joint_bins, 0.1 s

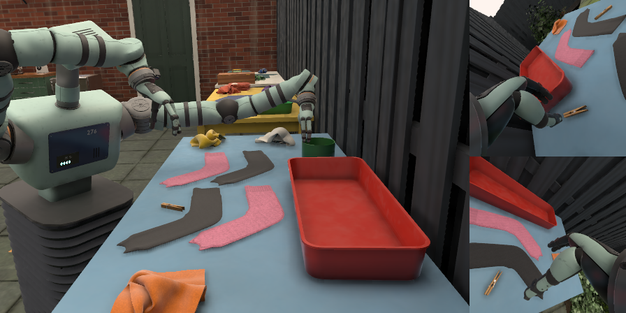R joints 149 39 -88 101 -116 100 -117, 481 65 233, 0 0 -100, 100 0 0, 81, tips 13 -10 103, 18 89 104, 3 90 105. L joints 75 71 4 36 128 -132 -23, 590 552 119, 4 -5 -100, -63 78 -6, 32, tips 13 -17 105, 18 -61 105, 4 -62 105. Torso joints 106. Base. Camera 1222 -502 425, -64 71 -29, 75 66 -4

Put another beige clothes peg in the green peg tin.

128 128 128 128 128 128 128 255 128 128 128 128 128 128 128 128 128 133 127 126 123 128 124 126 102 128 128 128 128 128 128 128 128 128 128 128 128 128
